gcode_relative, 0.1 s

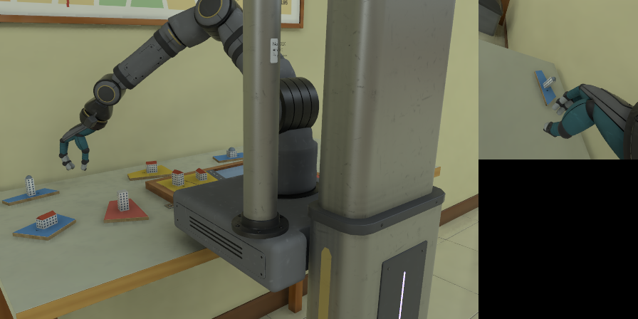R 532 262 81, -1 0 -100, 78 62 -1, 26, tips 13 20 105, 18 59 106, 4 58 106. Base. Camera -530 552 378, 77 -58 -27, -60 -80 0

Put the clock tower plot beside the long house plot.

G91 G1 X8.2 Y13.3 Z0.1 A0.0 B0.0 C-4.1 S25.5
